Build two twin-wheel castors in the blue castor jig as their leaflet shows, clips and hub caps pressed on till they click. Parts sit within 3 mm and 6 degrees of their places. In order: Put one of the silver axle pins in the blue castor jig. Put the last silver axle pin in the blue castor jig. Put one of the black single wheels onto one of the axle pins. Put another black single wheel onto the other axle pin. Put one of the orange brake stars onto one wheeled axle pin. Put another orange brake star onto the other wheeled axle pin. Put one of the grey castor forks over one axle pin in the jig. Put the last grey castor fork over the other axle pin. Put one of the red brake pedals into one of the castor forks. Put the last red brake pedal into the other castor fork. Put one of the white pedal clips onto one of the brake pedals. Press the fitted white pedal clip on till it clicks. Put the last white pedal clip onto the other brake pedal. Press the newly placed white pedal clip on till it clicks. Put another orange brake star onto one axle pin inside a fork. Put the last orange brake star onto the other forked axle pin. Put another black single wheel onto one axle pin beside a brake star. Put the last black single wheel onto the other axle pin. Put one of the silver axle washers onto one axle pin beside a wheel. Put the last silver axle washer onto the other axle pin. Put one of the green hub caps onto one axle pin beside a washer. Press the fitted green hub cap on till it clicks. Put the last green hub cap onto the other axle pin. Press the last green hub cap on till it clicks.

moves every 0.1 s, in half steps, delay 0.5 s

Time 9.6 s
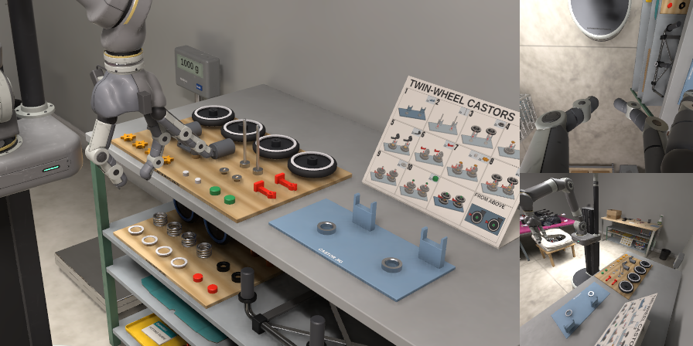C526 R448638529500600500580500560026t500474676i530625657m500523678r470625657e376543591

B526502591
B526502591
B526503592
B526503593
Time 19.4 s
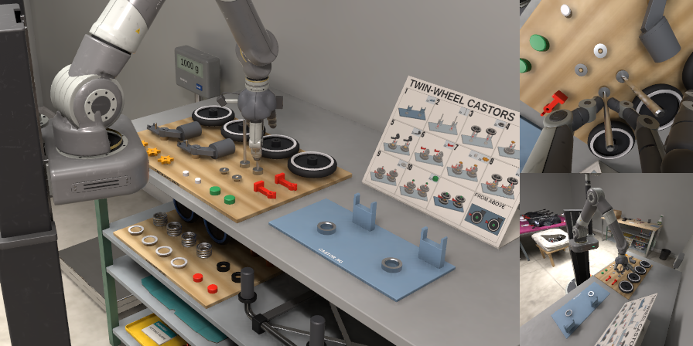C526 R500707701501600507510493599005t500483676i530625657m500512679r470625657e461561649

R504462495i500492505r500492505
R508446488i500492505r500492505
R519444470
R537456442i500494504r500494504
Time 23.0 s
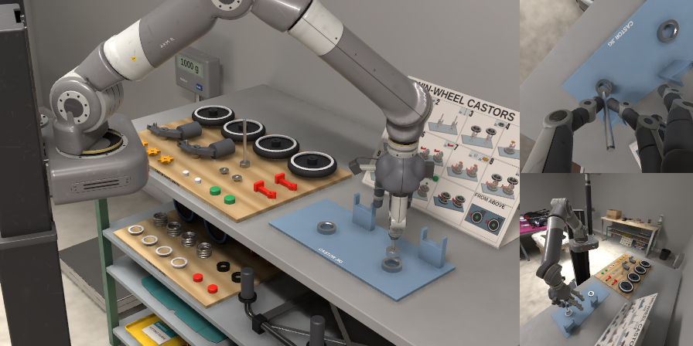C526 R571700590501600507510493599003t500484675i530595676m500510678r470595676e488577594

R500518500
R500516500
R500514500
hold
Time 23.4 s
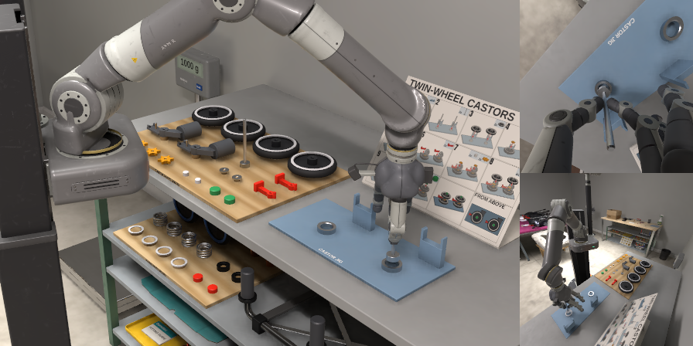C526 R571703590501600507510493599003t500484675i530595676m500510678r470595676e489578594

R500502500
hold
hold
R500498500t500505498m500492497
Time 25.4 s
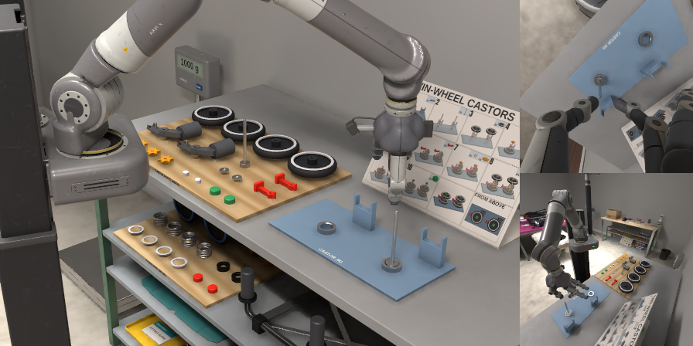C526 R568677594502600507510493599026t500474676i530622660m500523678r470622660e479567597

R438502591
R440502591501500502500i500503497r500503497
R439504593
R439504593
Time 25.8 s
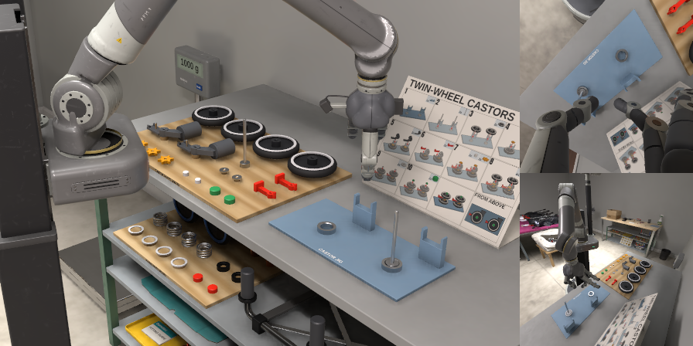C526 R556674613503600507510493599026t500474676i530621660m500524678r470621660e469558604

R439502593
R440502591
R438504591
R439502593499500502500r500499501
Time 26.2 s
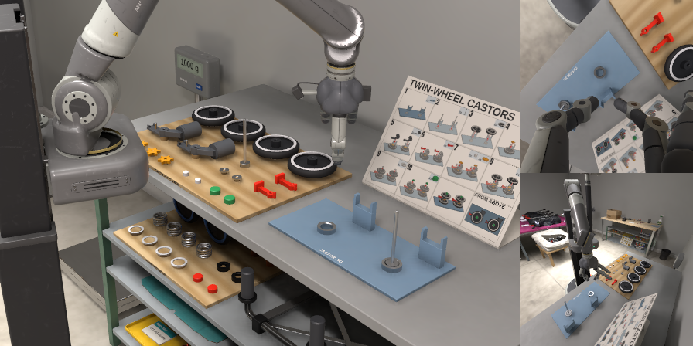C526 R543675634502600507510493599026t500474676i530625656m500524678r470625656e461552612

R439502593
R440504591
R440502591i500499501
R438502591
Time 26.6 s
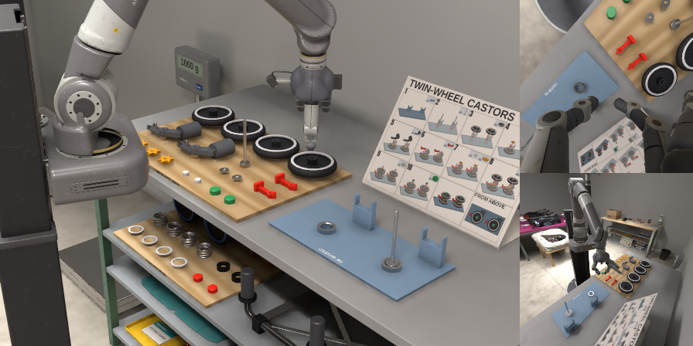C526 R529676654502600507510493599026t500474676i530625656m500524678r470625656e455549618

R438502591
R440502591
R439502593
R442506590
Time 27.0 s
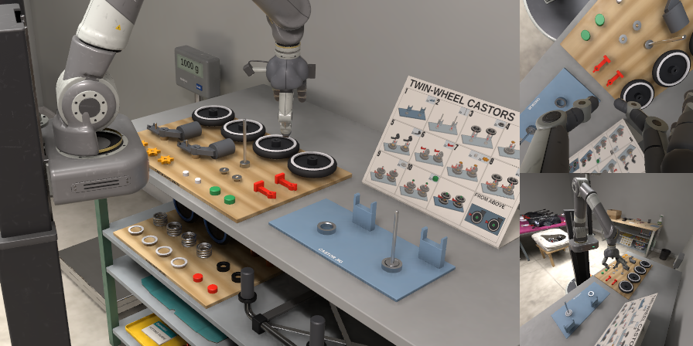C526 R518676672501600506511494599026t500474676i530625656m500524678r470624657e451548624

R447508581
R459512559
R475514537
R489510518
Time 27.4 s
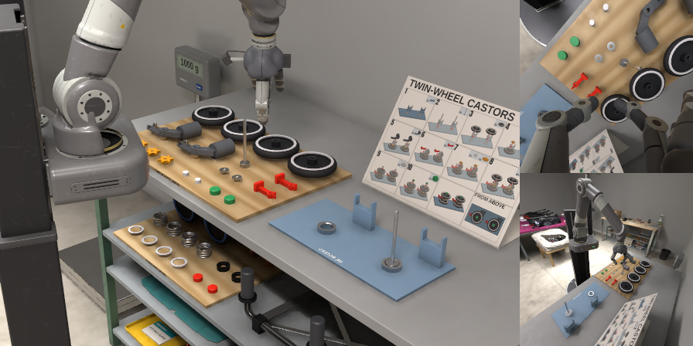C526 R504677693501600506510494599026t500474676i530624657m500524678r470624657e448548631

hold
hold
hold
hold
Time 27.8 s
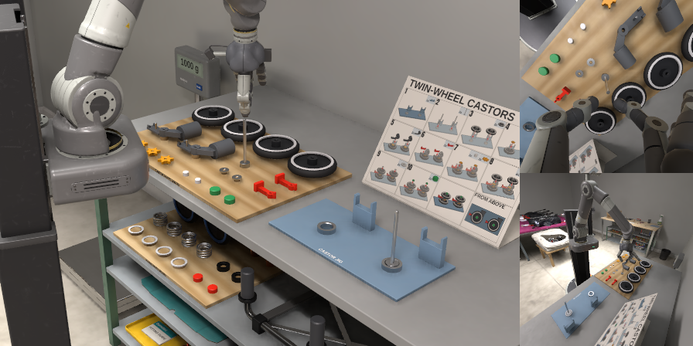C526 R493679710501600506510494599026t500474676i530624657m500524678r470624657e449551639

R501514498
R501530498
R501548498
R500560500
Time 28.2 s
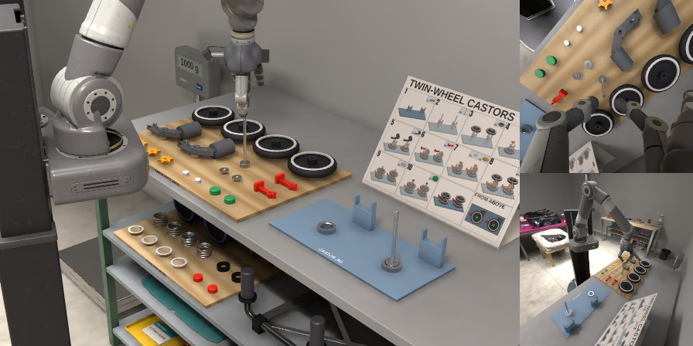C526 R491680712501600507510493599026t500474676i530624657m500524678r470624657e449551641

R500568500
R500568500
R501564498500500500500
R498554499
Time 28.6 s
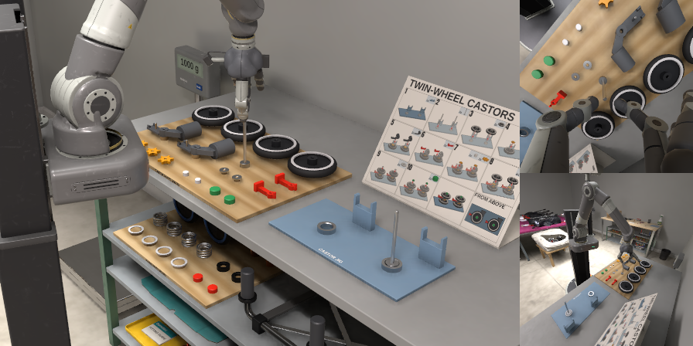C526 R492684712501600507510493599026t500475676i530624657m500524678r470624657e451552642

R500538500
R501522498
R501510498
hold
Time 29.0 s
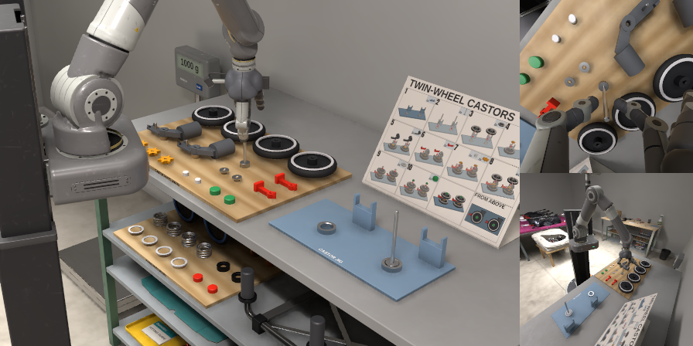C526 R492699712500600506510494599026t500475676i530624657m500524678r470624657e457558648

hold
hold
Rt500504500m500495500
hold
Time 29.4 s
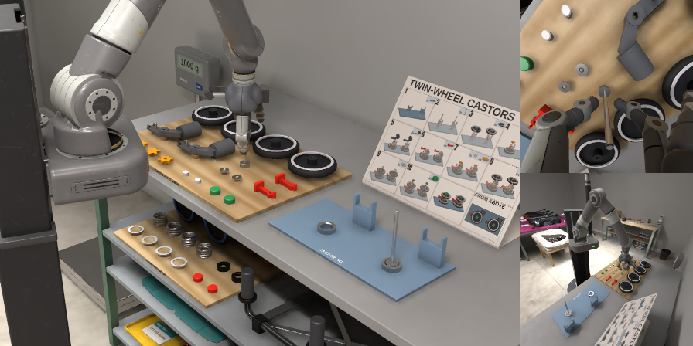C526 R492707712500600506510494599026t500474676i530624657m500524678r470624657e461562652

Rt500504500m500495500
Rt500504500m500494500
Rt500504500m500494500
Rt500504500m500494500
Rt500504500m500494499
Rt500504500m500494499
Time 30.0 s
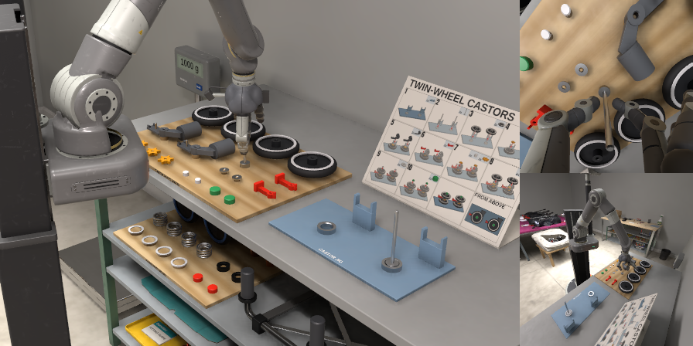C526 R492707712501600506510494599019t500477676i530624657m500520678r470624657e461562652

Rt500504500m500498500
Rt500501499m500497498
Rt500504498i500495504m500492496r500495504
Rt500506497i500493506m500488494r500493506
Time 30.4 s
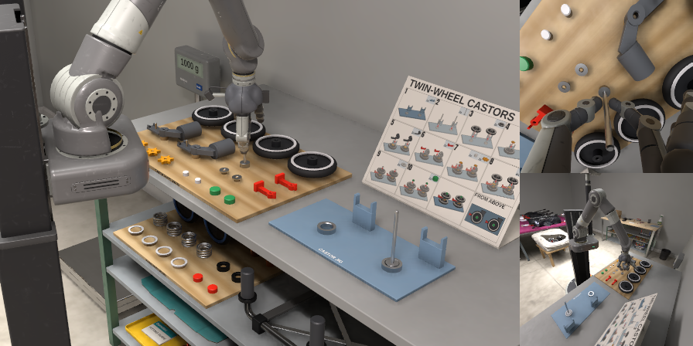C526 R492707712501600506510494599008t500482676i530624657m500513678r470624657e461562652

R500492500i500492506m500489495r500492506
R500478500i500492506m500489496r500492506
R505462491i500492506r500492506
R513450476i500492505r500492505
R527448454i500492505r500492505
R539460432i500492505r500492505
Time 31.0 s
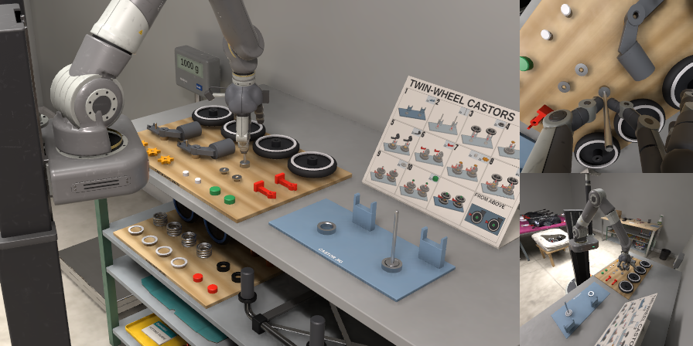C526 R492707712501600506510494599004t500483675i530622659m500511677r470622659e461562652

R549478418i500492505r500492505
R553492413i500492505r500492505
R553500413t500506498i500493503r500493503
R551504412
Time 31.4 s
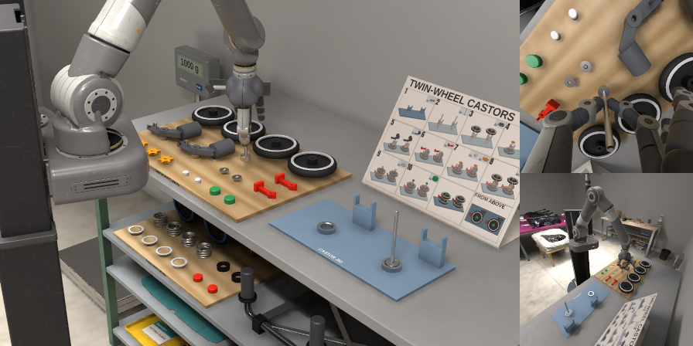C526 R493700710501600506510494599003t500484675i530611668m500510678r470611668e458558647

R553506413
R553508411i500498501m500490496r500498501
R551508412
R551508412
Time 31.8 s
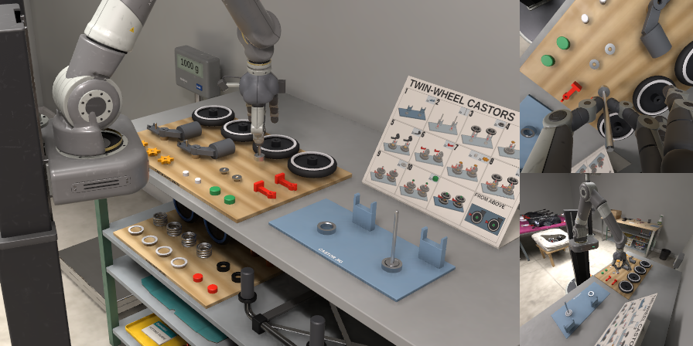C526 R503694693501600507510493599003t500484675i530601674m500510678r470601674e458554636

R551508412
R553508413
R553506413
R551506412
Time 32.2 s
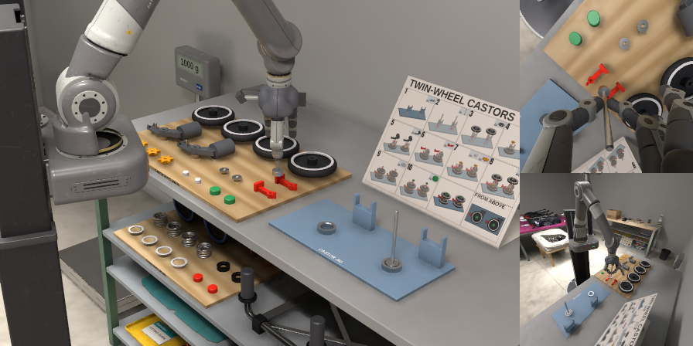C526 R514695673500600507510493599003t500483675i530596675m500510678r470596675e461554627

R550508416498502499500
R548510422e522516473
R538512436e520516479
R525516455e519514484
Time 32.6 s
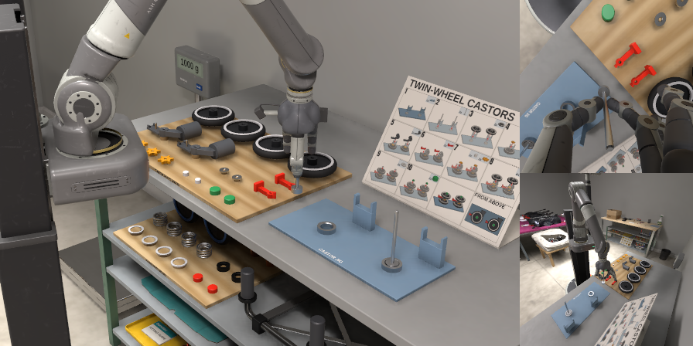C526 R525697654500600507510493599003t500483675i530595676m500510678r470595676e466555618

R513514476e515510492
R506506491e505504497
Re499500502
R498498499
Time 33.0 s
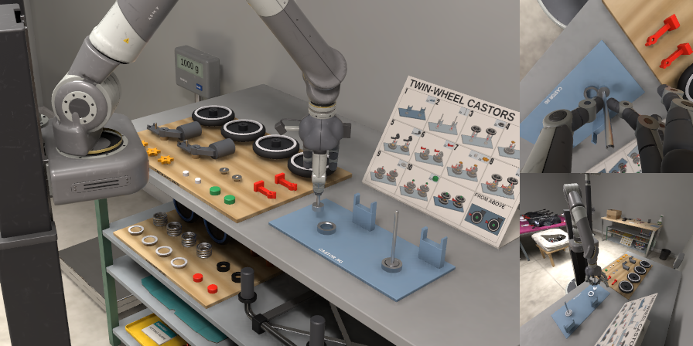C526 R536699635500600506511494599003t500483675i530595676m500510678r470595676e471559610

hold
R499504502
R499512502502500501500
R498520501
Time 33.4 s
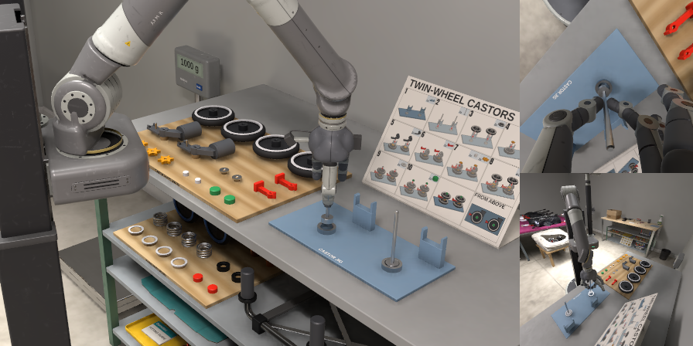C526 R540702629500600506511494599003t500483675i530595676m500510678r470595676e474561608

R498520499
R500518500
R500516500
R501512498
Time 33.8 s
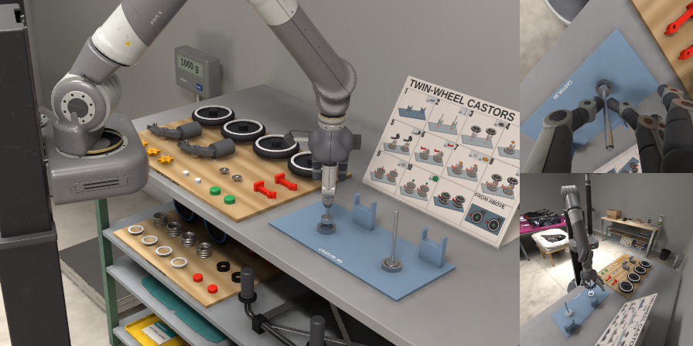C526 R540702629501600506511494599003t500483675i530595676m500510678r470595676e474561608

hold
hold
hold
Rt500505498m500493497
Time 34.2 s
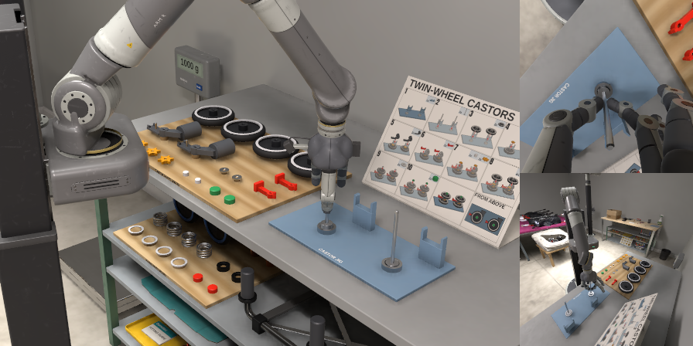C526 R540706629500600507511493599003t500483675i530595676m500510678r470595676e476563608

R499498502t500502499m500498499
Rt500499500m500501500
R500494500t500498500m500502500
R500478500t500496500m500503500
R500458500t500495500m500504500
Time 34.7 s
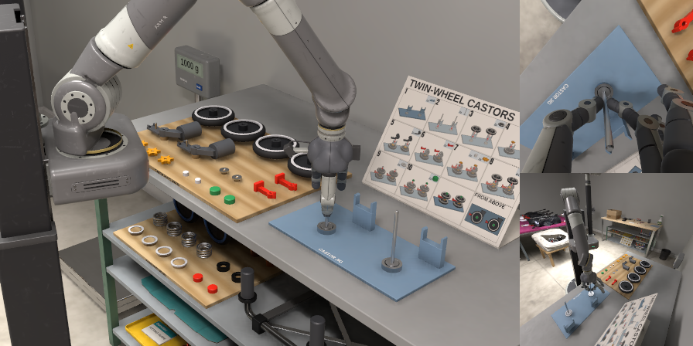C526 R540708629500600507511493599003t500483675i530595676m500510678r470595676e477564608

R498434499500502500500t500488500i500515492m500514500r500515492
R500412500500506500500t500485500i500517491m500517500r500517491
R500402500499506502500t500489500i500519488m500514500r500519488
R500408506498506501500i500516489m500508500r500516489
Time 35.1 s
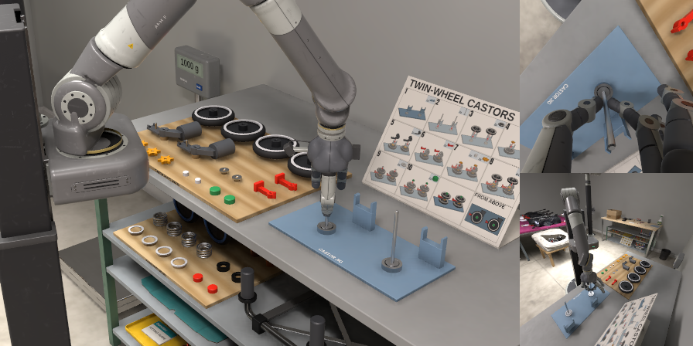C526 R540708629500600507511493599007t500482676i530595676m500512678r470595676e477564608

R499434527498506501500i500513490r500513490
R497460551499506502500
R497490578499506502500i500503497r500503497
R496512598498506501500i500503497r500503497
